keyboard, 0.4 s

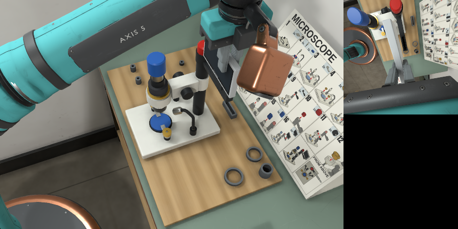R 105 477 454, 1 100 0, 93 -1 36, 14. Camera 864, -1 82 57, 100 1 0

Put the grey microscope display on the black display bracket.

> d1 f3 x14
